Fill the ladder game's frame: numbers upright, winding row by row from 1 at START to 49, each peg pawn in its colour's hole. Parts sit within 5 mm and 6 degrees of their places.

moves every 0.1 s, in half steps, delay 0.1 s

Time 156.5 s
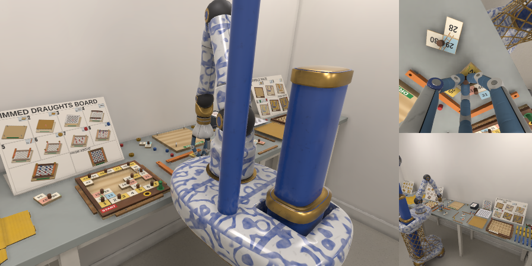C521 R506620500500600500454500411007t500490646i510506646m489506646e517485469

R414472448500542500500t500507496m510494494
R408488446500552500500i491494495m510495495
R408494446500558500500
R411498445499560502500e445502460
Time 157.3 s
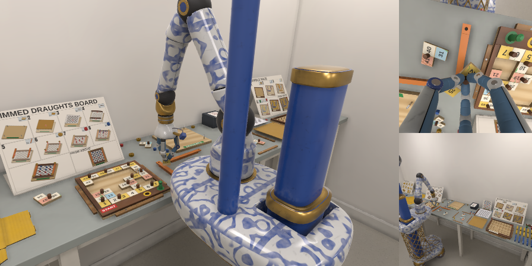C521 R469615476501600501405501470007t500489646i510506646m489506646e497481447

R410498447501562503500
R410500447501560503500
R408500446501560503500
R409500444499562502500
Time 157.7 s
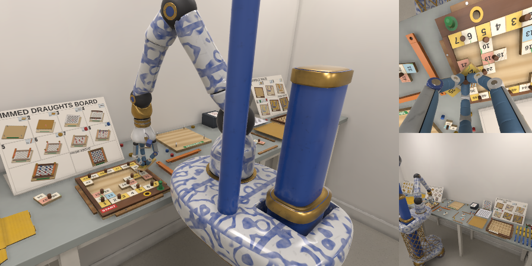C521 R449615464501600502401500515007t500489646i510506646m489506646e487484437

R411500445499560502500
R408504446501550503500e454534447
R410512447501538503500e453540448
R429524458499522502500
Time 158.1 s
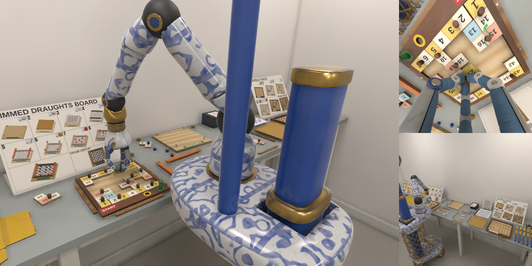C521 R429615452501600502415500553007t500489646i510506646m489506646e477491425

R455534473499510502500
R479532488
R495524496
R502512501
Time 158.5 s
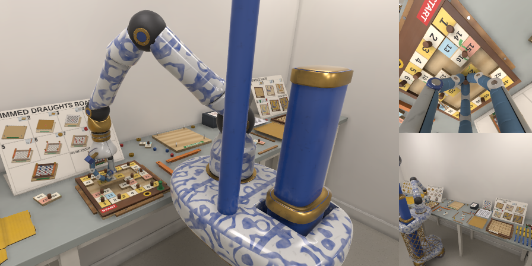C521 R421622446501600502419500559007t500489646i510506646m489506646e469499420

R501504503
hold
R500500500
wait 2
R500504500
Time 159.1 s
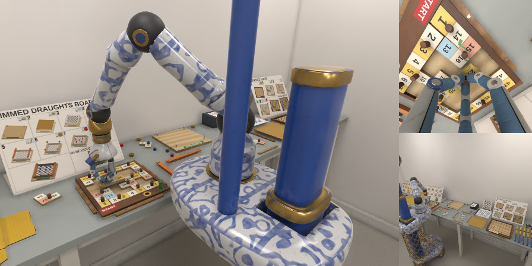C521 R421623446500600501419499559007t500489646i510506646m489506646e468499421

R498508499
R498510499
R500510500
R502512501
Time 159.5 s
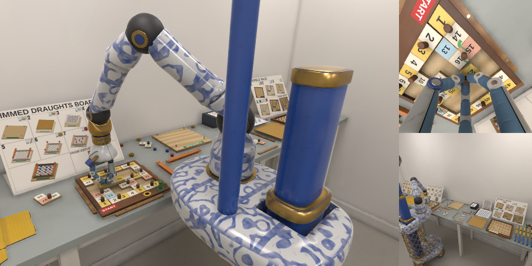C521 R421625446500600501419499559007t500489646i510506646m489506646e467500421

R504512500501500498500
R504508500
R502504501
hold
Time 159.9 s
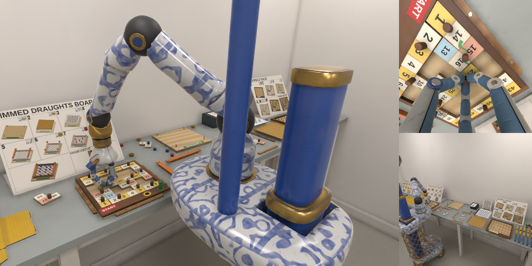C521 R421627446501600502419500559007t500489646i510506646m489506646e466501421

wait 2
Rt500504498i494497497m505496497
Rt500501500i499500500m501500500
Rt500499500i501500500m499501500
Rt500498500i501501500m499501500
R500502500t500498500i502501500m498501500
Rt500497500i502501500m498501500
Ri502502500
Rt500497500i502502500
Ri502502500
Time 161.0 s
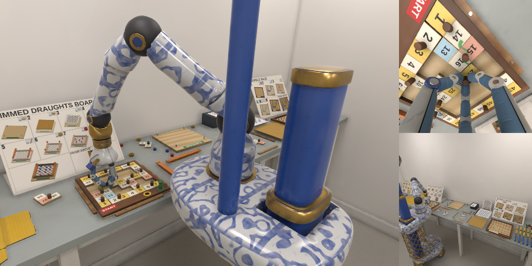C521 R421627446501600502419500559013t500486646i512507646m487508646e466502421

Ri502501500
R500490500t500495500i506503500m496502500
R500472500i507504501m495503500
R512458508i504502501
R535454520i501500501
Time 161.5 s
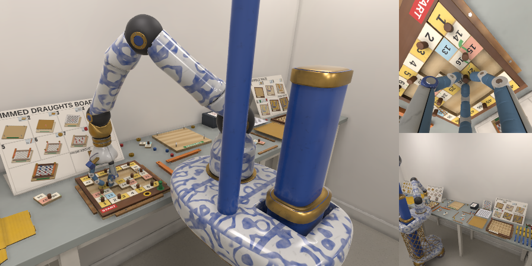C521 R421624446501600502419500559022t500481646i517510646m484509646e468500420

R562460538500502500500
R588474554500504500500
R601488563500506500500i499500500
R604496566500508500500
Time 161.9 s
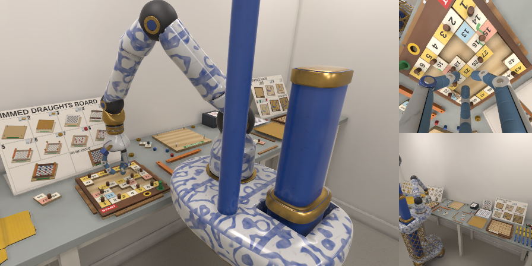C521 R434616454500600502420499560025t500480646i518510647m482511646e477491425

R606500567499508497500e537476540
R608500568499508497500e534482541
R607500565501508498500
R607500565500508500500
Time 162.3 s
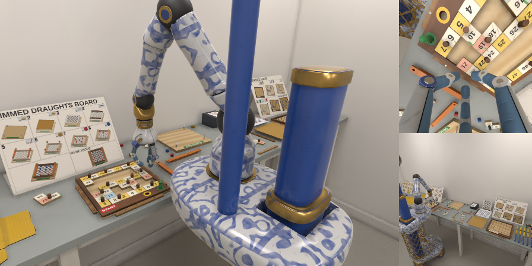C521 R456616469500600501423499564025t500480646i518510647m482511646e486485435

R606502567500508500500
R606502567499508497500
R606500567499508497500
R605500564501508498500
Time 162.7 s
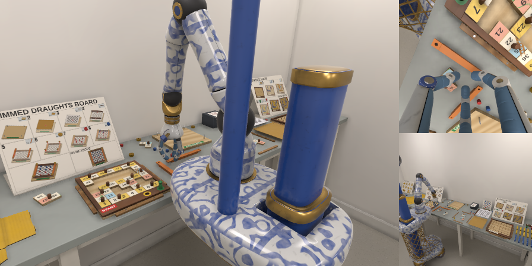C521 R479616484500600500427499569025t500480646i518510647m482511646e495483447

R607500565501508498500
R606502567501508498500e530508551
R606502567500508500500e529512552
R602502565501506498500e531514553
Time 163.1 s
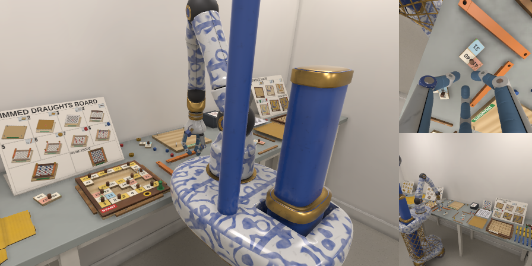C521 R501616498500600500431500573025t500480646i518510647m482511646e503483458

R592504559501504498500e533516550
R577508549
R553512533
R526516516
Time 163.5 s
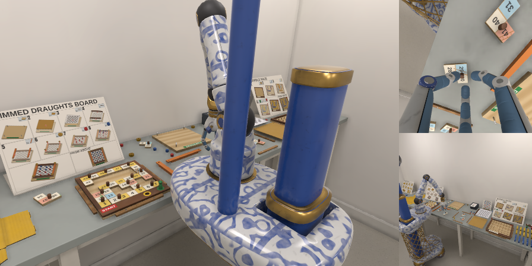C521 R521617511499600500434500575025t500480646i518510647m482511646e510486469

R508516506
hold
hold
R498500499
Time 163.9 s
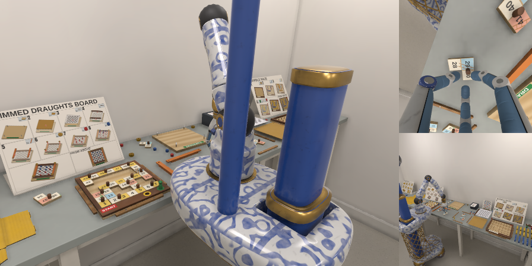C521 R525620514500600500434500575025t500480646i518510647m482511646e512488473

hold
hold
hold
R495504502
R490510502
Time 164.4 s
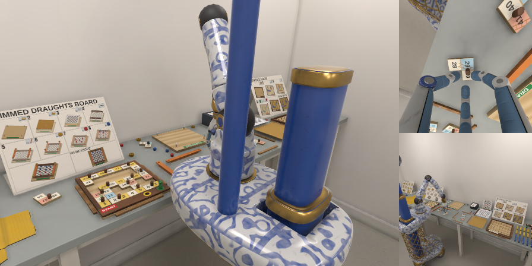C521 R524620514500600500434500575025t500480646i518510647m482511646e512488473

R492526503
R497538501t500502501i497498500m502499501
R500536500t500507501i495497500m507496501
R500524500m509495500
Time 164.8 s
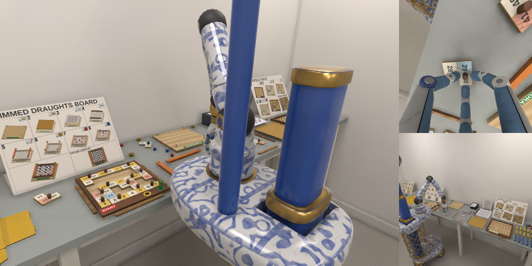C521 R523627514500600500434500575023t500481647i517510647m482510647e511491477

R500510500500500500500t500506500i495497500m506497500
Rm503498499
Rt500506498i493496497m507496497
Rt500510495i488493493m513493493
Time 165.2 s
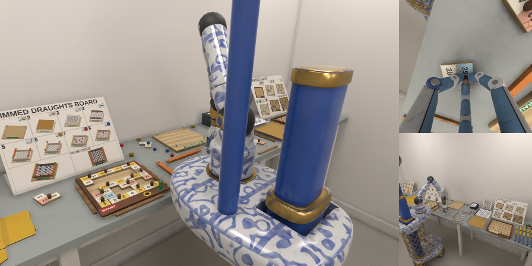C521 R523629514500600500434500575010t500487647i512507647m489507647e512493479

Rt500512494i486492491m515492491
Rt500509495i488493493m511493493
Rt500508496i490494494m510494494
Rm509495495
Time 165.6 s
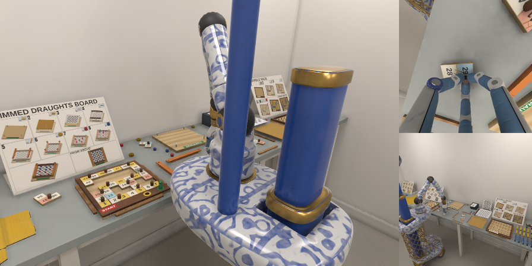C521 R523629514500600500434500575007t500489646i511506646m491505646e512493479

R500498500t500507496i491495495
R500482500
R496464498
R480448487500502500500
R455444473t500509496i489494494m510494494
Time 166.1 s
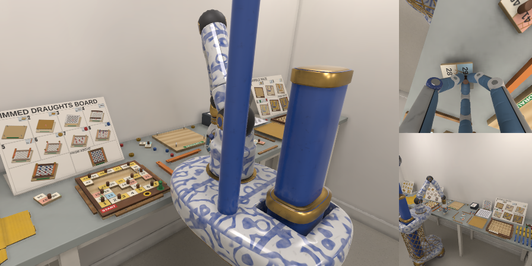C521 R523625514500600500434500575007t500489646i511506646m491505646e511491476

R427454459498506499500m511494494
R404472446498512499500
R393488441500516500500
R392496439499518502500
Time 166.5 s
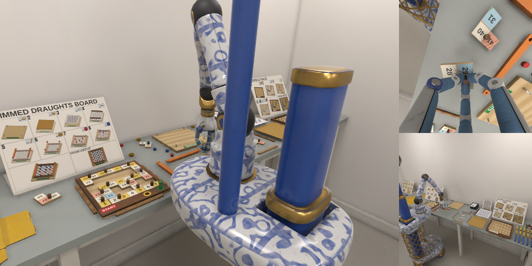C521 R508615505500600500438500578007t500489646i511506646m491505646e505484462

R395500440497518501500e451500448
R393500441497518501500t500508496i491494494m510495494
R391498440499520502500i491494495
R392498439499520502500t500507497m509495495
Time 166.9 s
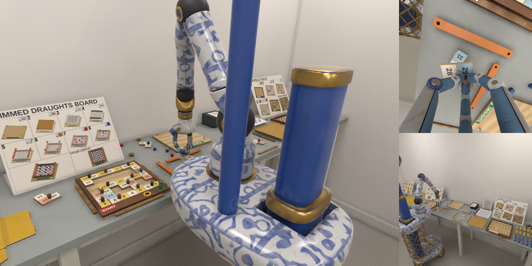C521 R485615492501600499449501586007t500489646i511506646m491506646e494484450

R392500439499520502500
R392500439499520502500
R393498439499520502500
R394498442499520502500
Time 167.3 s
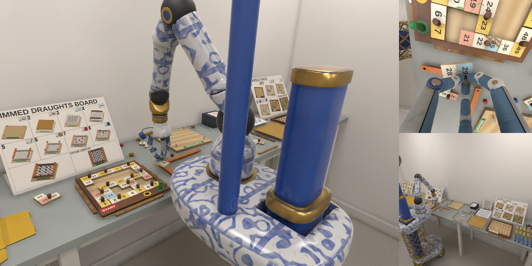C521 R459615476501600499464501593007t500489646i511506646m491506646e484487435

R391500440499520502500e455528445
R391500440497520501500
R392500439497518501500i491495495m508495495
R393500441499516502500m508496496
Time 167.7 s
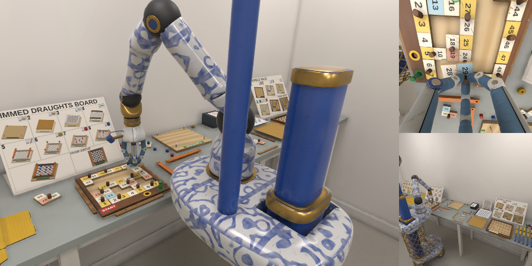C521 R439615464501600499476501597007t500489646i511506646m491506646e476491426

R394504442499514502500
R402510445499510502500i492495496
R426524460499506502500
R449534473
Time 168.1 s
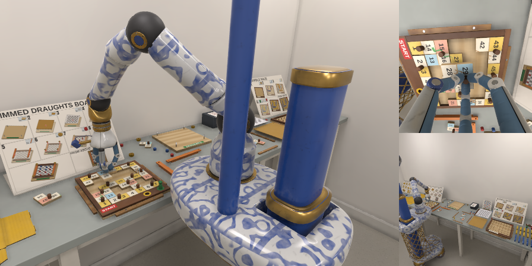C521 R417616451501600498486502599007t500489646i511506646m491506646e468500417

R475532487
R495524498
R501514503t500506497i492496496m507495496
R501506503
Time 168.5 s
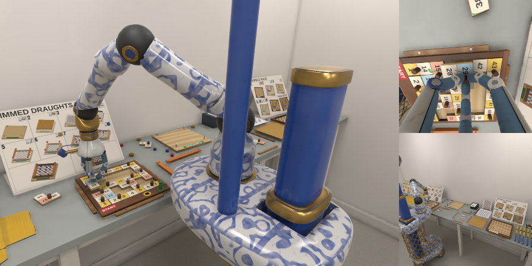C521 R410622447501600498488502599007t500489646i511506646m491506646e462507416

hold
Rm507496496
hold
hold
hold
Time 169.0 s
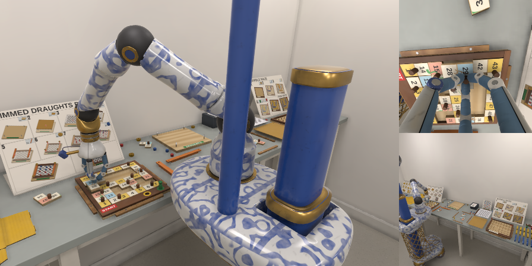C521 R410623447500600498487502599007t500489646i511507646m490506646e462507416

R500502500
R499506497502498501500
R499508497
R500510500
R502510501
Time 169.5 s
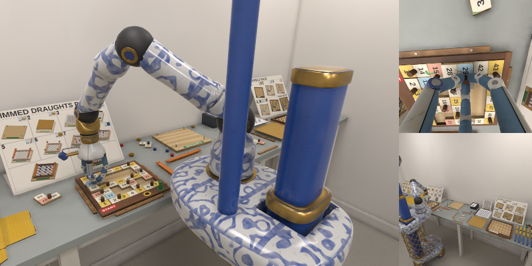C521 R410624447500600499487501599007t500489646i511507646m490506646e462508416

R500510500
R500508500
R500506500
hold
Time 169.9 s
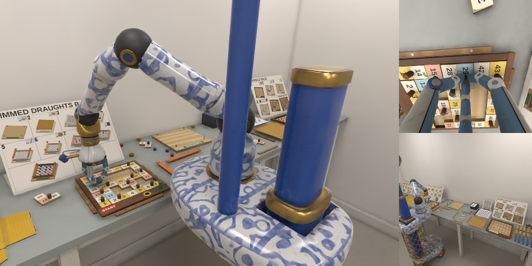C521 R410627447500600499487501599007t500489646i511507646m490506646e461509416

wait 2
Rt500503498i496497498m504498498
Rt500501500i499500500m501500500
Rt500499500i501501500m499500500
Rt500498500i502501500m498501500
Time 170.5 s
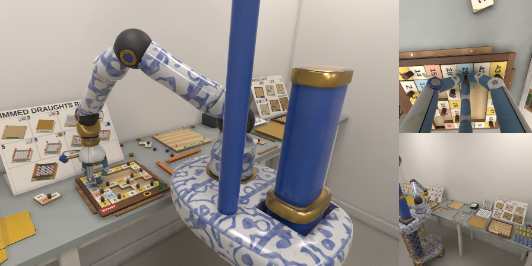C521 R410627447500600499487501599009t500488647i511507647m490506647e461509416

Rt500498500
Rt500497500i502501500m498502500
Rt500497500m498501500
Rm498501500
hold
Rt500499500
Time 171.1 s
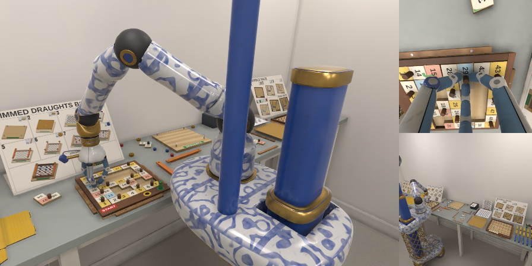C521 R410627447500600499487501599016t500484647i514508647m487508647e461509416

R500490500t500496500i504502500m496502500
R500472500t500496500m496502500e509490491
R515460507500502500500
R538456519501504498500
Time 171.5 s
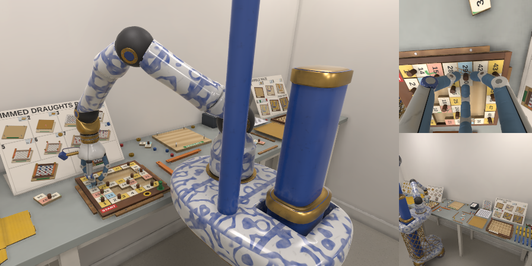C521 R410623447500600499487501599023t500480647i517510647m484510646e462508416

R566464534501510498500
R591476547500518500500
R607488554500526500500
R611496556501530498500
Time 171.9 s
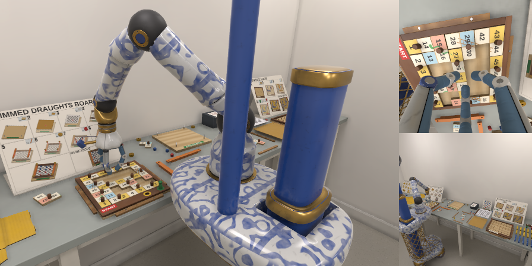C521 R426616455499600499497501600025t500480647i518510647m483510647e470498418

R611500556501534498500
R611500556501534498500e526476529
R611500556499534497500
R613500557502534496500
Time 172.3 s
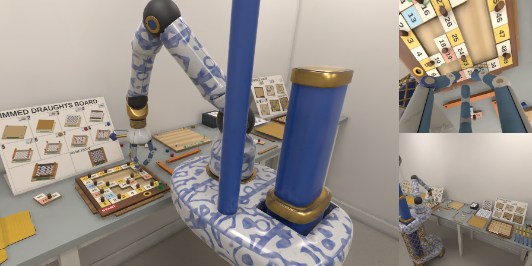C521 R450616468499600499521501598025t500480647i518510647m483510647e477491425

R611502556502534496500
R612502554501534498500
R609502555501530498500
R607502554501526498500
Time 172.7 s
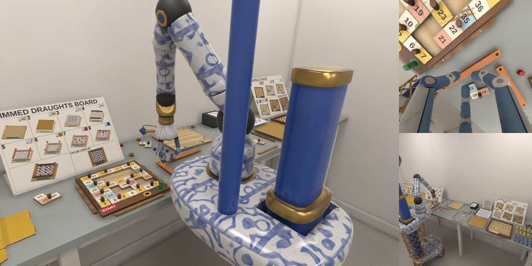C521 R473616480499600499545501589025t500480647i518510647m483510647e484486436

R596504549501518498500
R581508540501510498500e513506545
R555514529
R527518514
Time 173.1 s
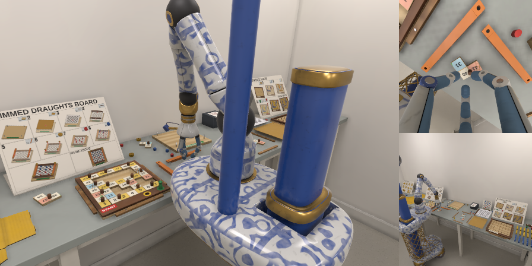C521 R493618491499600500556501583025t500480647i518510647m483510647e489486447

R507516503
R500508500
R500502500
hold
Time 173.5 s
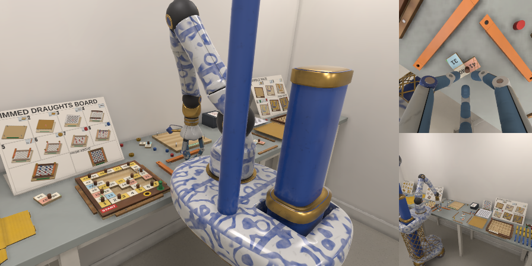C521 R495621492500600500555500583025t500480647i518510647m483510647e488487452

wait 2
R496504505
R492510508
R493524506
R497536501t500503500i497498500m502499500
R501534498t500505500i495497500m504497500
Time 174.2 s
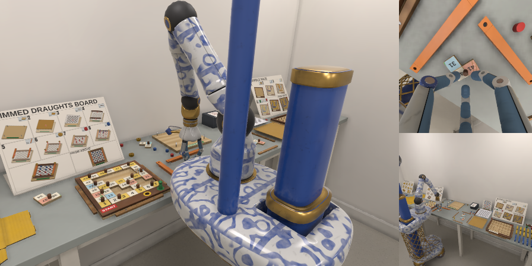C521 R493623493500600500555500583025t500480647i518510647m483510647e487489454

R500522500t500505500
R500510500t500505500i495497500m504497500
Rt500505500i495497500m505498500
Rt500501499i498499499m502499499
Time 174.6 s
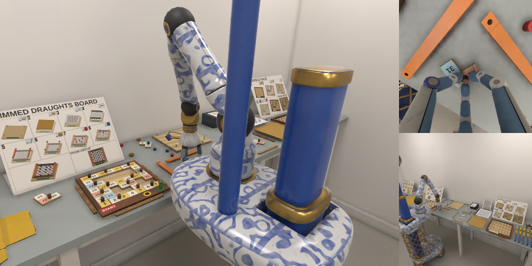C521 R493629493500600500555500583013t500486647i513507647m487507647e486492459

Rt500506497i492495496m508496496
Rt500508496i489494494m511494494
Rt500509496i488493493m512493494
Rt500510495i487493492m513493493
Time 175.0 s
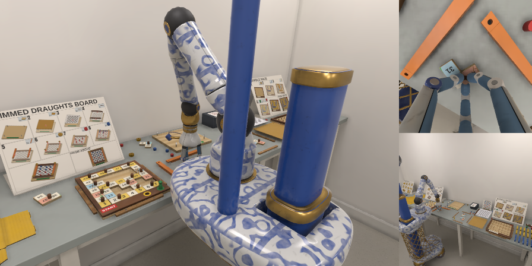C521 R493629493500600500555500583008t500488646i510506646m489506646e486492459

hold
R500498500
R500482500
R496464498
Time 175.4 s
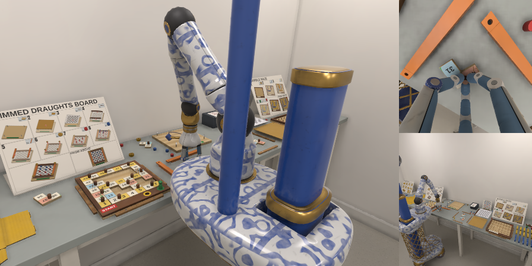C521 R493629493500600500555500583007t500489646i510506646m490506646e486492459

R475448491500494500500
R452444481500482500500
R427458472501464498500t500511494i485492491m514492491
R409476464501448498500t500512494i484491490m515491490
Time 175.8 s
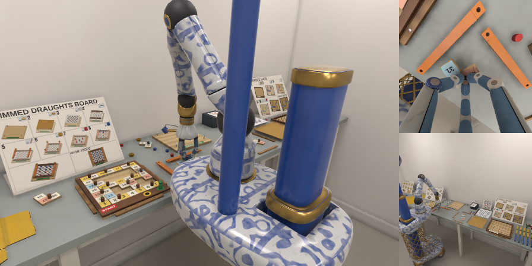C521 R488619490500600500550500586007t500489646i510506646m490506646e487487448

R404490464498438499500
R407494463498434499500
R408498466500434500500e477510472
R407500463499432502500e476512476
